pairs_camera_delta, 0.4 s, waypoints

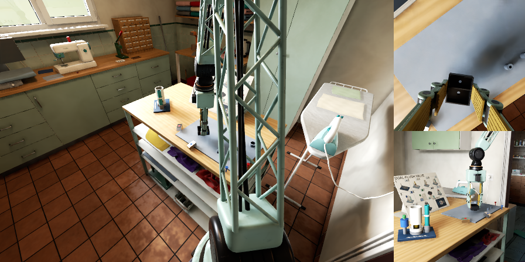R 36 -18 910, 0 77 64, 7 64 -77, 54. Camera 642, 0 -77 -64

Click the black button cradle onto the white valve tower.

position x=-42 y=-100 z=-18 rotation rx=-0.1 ry=-11.7 rz=-9.9 grip=-9
